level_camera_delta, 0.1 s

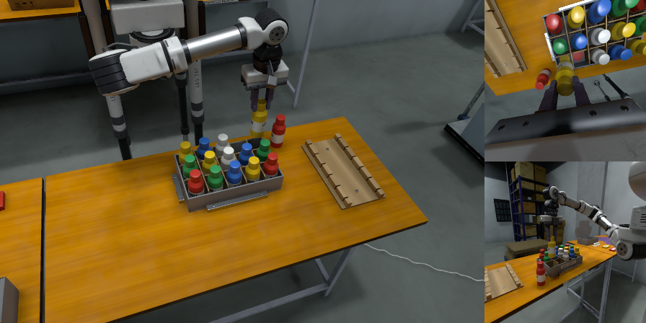R 88 609 772, 0 100 0, -94 0 -34, 28. Base. Camera 824, 5 73 68, 100 -6 0

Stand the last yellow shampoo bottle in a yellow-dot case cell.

R502520501500500500494 B500500500
